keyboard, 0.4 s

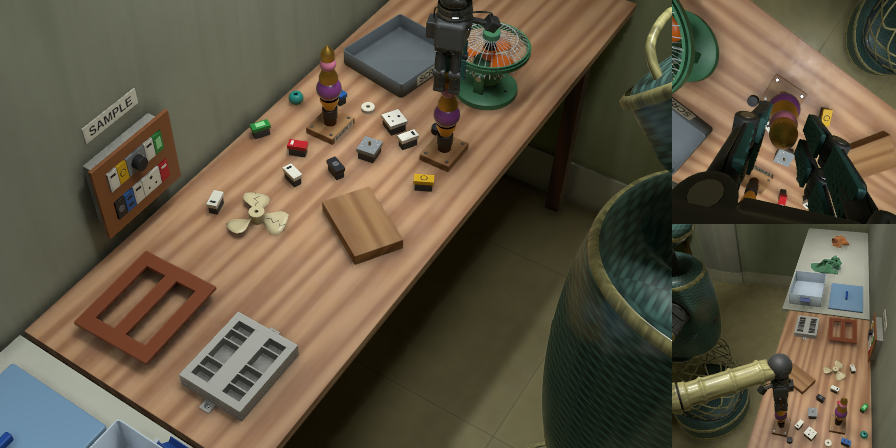R 190 1188 1484, 0 100 0, -31 0 -95, 37. Camera 1396, -2 73 68, 100 3 0

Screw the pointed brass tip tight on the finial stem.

> r1 x20
